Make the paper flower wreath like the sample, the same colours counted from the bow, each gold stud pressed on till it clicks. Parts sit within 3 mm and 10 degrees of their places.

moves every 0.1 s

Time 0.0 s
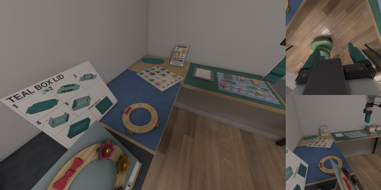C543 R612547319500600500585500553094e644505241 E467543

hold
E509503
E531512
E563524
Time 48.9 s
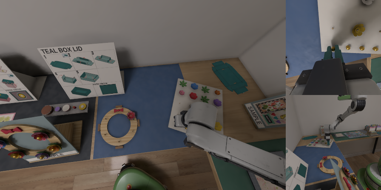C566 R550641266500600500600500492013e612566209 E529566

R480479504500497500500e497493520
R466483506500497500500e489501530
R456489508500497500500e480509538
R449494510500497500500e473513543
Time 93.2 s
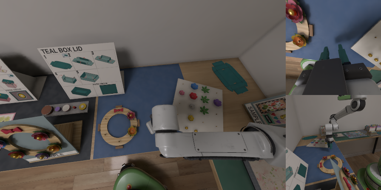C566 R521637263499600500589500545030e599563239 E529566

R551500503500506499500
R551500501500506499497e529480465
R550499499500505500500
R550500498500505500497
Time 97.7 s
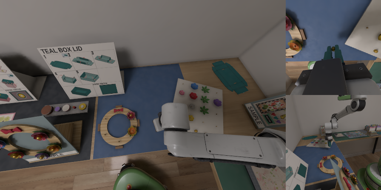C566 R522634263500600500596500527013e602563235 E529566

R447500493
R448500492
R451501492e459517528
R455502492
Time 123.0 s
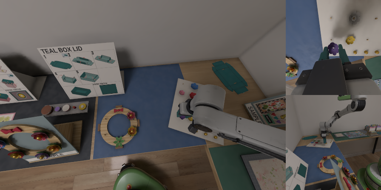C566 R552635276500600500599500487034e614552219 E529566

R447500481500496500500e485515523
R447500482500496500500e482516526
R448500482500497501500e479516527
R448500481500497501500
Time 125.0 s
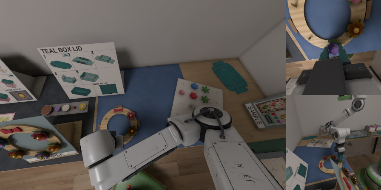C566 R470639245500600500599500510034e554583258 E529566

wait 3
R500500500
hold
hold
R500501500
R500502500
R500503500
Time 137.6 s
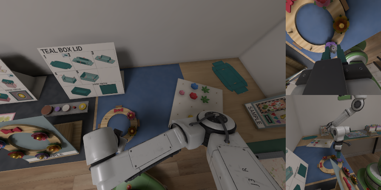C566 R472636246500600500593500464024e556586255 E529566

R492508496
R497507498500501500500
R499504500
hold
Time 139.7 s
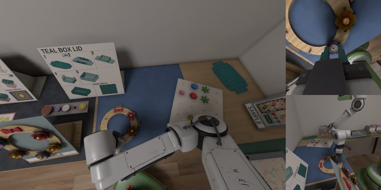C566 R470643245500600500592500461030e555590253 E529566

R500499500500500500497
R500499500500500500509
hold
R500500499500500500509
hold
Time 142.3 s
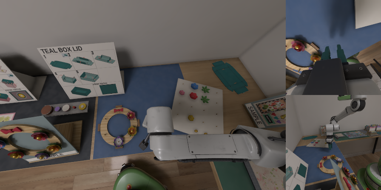C566 R517636262500600500592500461022e596570238 E529566

R555500507e536476466
R555500504e534477463
R555499500500500500500e531477460
R555499496e528476458
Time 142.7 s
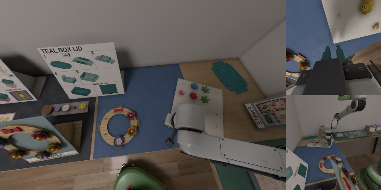C566 R540636263500600500592500461022e610560222 E529566

R555500493e524475458
R555501492
R552502492
R548502492
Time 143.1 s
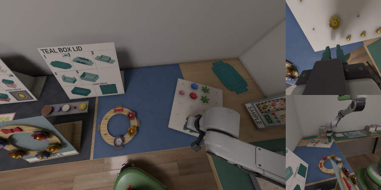C566 R563637259500600500592500461022e619550204 E529566

R540504493
R531506494e505488481
R519507496e502495490
R511507498e500500496
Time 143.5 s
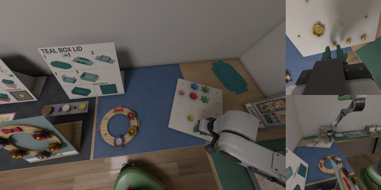C566 R574640257500600500592500461022e621546194 E529566

R504506500
R501504500
hold
hold
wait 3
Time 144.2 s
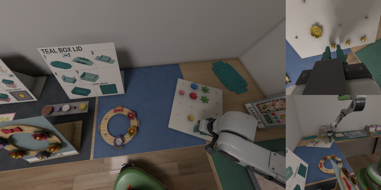C566 R575641257500600500592500461022e621547194 E529566

hold
hold
R500506500
R500511500
R500510500
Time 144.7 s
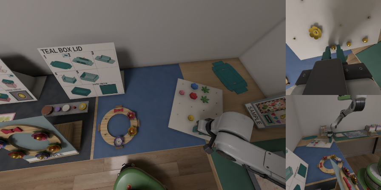C566 R575644257500600500592500461022e621549194 E529566

R501505500
R500502500
R500501500
hold
R500500500500500500478
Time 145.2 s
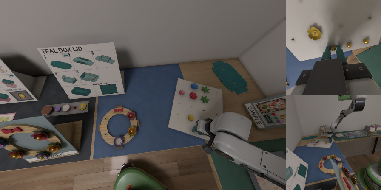C566 R575645257500600500592500461022e620550194 E529566

hold
hold
hold
hold
hold
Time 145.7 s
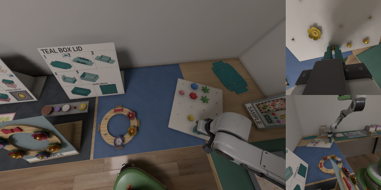C566 R575645257500600500592500461013e620550194 E529566

hold
hold
R500492500
R498484500
R489479502500497500500
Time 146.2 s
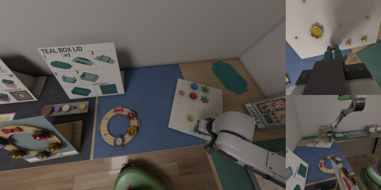C566 R574641257500600500592500461013e621548194 E529566

R477479504500494500500
R462483506500493500500e496498529
R452489508500494500500e492505539
R446494509500494500500e486515545
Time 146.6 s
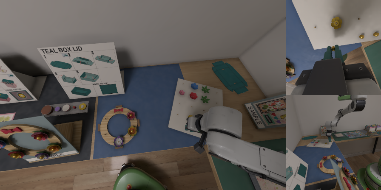C566 R558635260500600500595500470013e620547205 E529566

R444497509500493500500e482520546
R443499507500493500500e477521548
R442499505500493501500e473519548
R442500501500493501500
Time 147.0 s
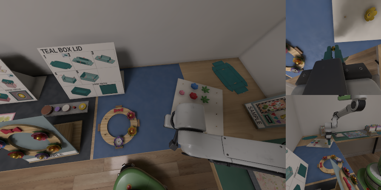C566 R533634263500600500598500480013e610555225 E529566

R443500498500493500500
R443500494500494500500
R444500491500494500500
R445499486500493500500e457518536
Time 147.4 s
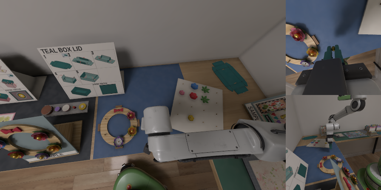C566 R509634261500600500599500490013e595565243 E529566

R445500483500493500500e454516534
R446500480500493501500e451517529
R447500478500493501500e450518524
R450501478500493500500e449517520
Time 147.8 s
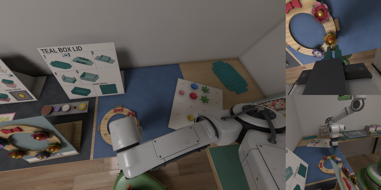C566 R486635252500600500600500500013e574572256 E529566

R454503480500494500500e451515516
R462505483500494501500
R471505487500493501500
R482507492500494500500
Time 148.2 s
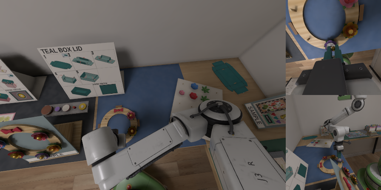C566 R471637246500600500599500510013e557577262 E529566

R490509496500496500500
R496507498
R499504499
R501502500
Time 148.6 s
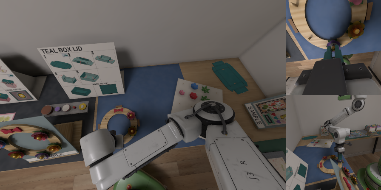C566 R469639245500600500599500512013e554579262 E529566

hold
hold
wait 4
R500502500
R500505500
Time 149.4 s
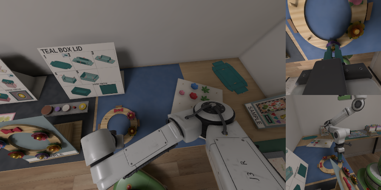C566 R470640245500600500599500512013e554579261 E529566

R500506500
R500505500
R500505500
R500506500
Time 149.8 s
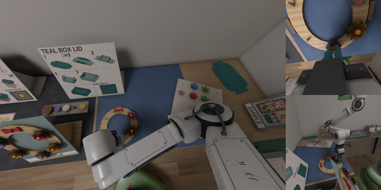C566 R470642245500600500599500512013e554580261 E529566

R500507500
R500508500
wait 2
R500504500
R500501500e499497502
R500499500
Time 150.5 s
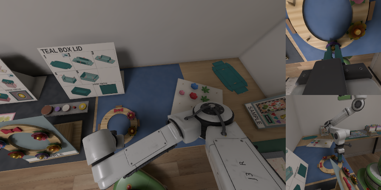C566 R470642245500600500599500512013e554579261 E529566

R500498500
hold
R500498500
hold
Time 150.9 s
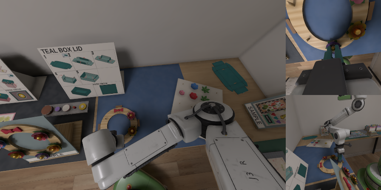C566 R470641245500600500599500512013e554579261 E529566

hold
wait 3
R499501500
R499502500500500500510
R500501500500500500508
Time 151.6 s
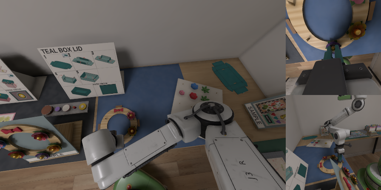C566 R469642245500600500599500512013e554579261 E529566

hold
hold
R500500500
hold
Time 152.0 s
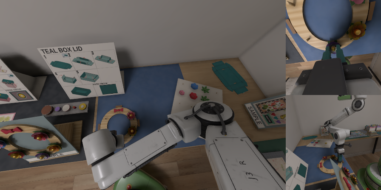C566 R470642245500600500599500512021e554579261 E529566

hold
hold
R502494501500500500540
R506488503500501500540
R517488508500501500540
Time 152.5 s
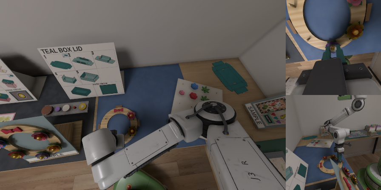C566 R471640246500600500599500512021e555578261 E529566

R527492512500501500540
R537495517500502500540
R544496520500502500540e546481489
R548498521500501500532e549478486
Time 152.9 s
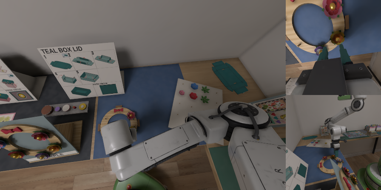C566 R486637253500600500600500509044e571572258 E529566

R550499522500501500500e548478481
R550500523500502500500e545478478
R550500523
R550500523500502499500
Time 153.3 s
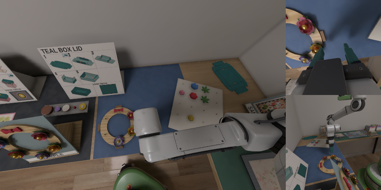C566 R507637262500600500600500507067e591563248 E529566

R550499523
R550499523500501500500
R550500523500502500500e527478476
R550500523e523476479
